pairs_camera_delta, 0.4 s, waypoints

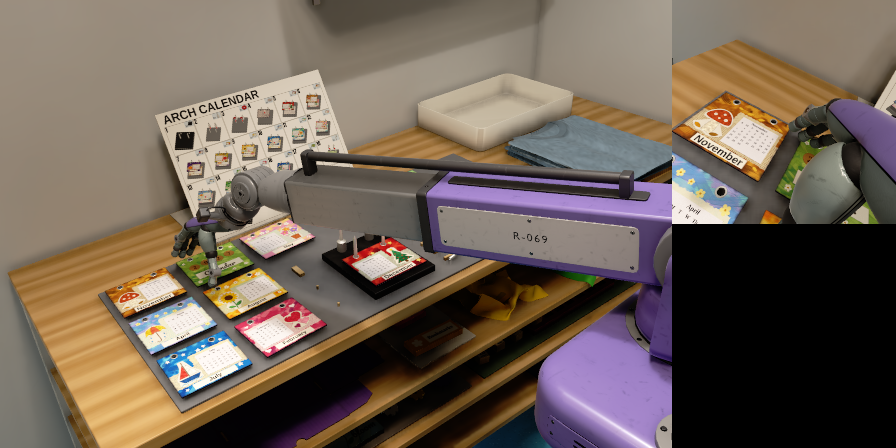R -269 82 1297, -23 93 30, -66 -38 65, 93, tips 15 -16 118, 22 110 115, 4 112 120, -12 111 116, -29 107 94. Base. Camera 785, -6 -86 -51

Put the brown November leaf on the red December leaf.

position x=-94 y=+9 z=+24 rotation rx=+0.2 ry=+0.7 rz=+0.2 thumb thumb_x=+0 thumb_y=+0 thumb_z=+0 index index_x=+0 index_y=+0 index_z=+0 middle middle_x=+0 middle_y=-1 middle_z=-1 ring ring_x=+0 ring_y=+1 ring_z=+0 little little_x=+0 little_y=+0 little_z=+0 | base forward=+0 left=+0 turn_left=+0.0
